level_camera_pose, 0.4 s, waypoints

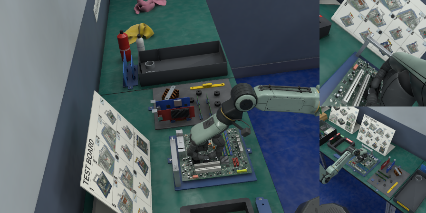R 35 964 946, -4 100 0, -100 -4 -5, 5, tips 22 37 129, 24 70 131, 8 53 81, -14 50 72. Base. Camera 991, -8 61 79, 99 12 0
R509741486496600500400496495005t500500500i500500500m500500500r500500500 B500500500

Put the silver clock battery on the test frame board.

R508743486496600500400496495000t501504498i501497499r500500501
